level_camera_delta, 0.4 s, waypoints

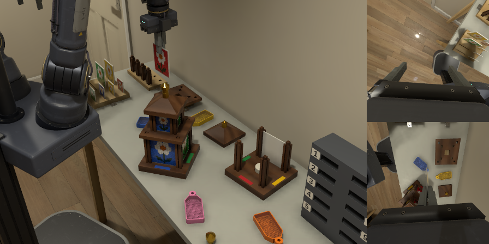R -94 584 1302, 0 100 0, 81 0 59, 2. L -636 551 1710, 0 100 0, 82 0 -57, 110. Base. Camera 885, -2 56 83, 100 4 0

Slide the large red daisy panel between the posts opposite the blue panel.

R612486382500497500498 L500500500 B500500500
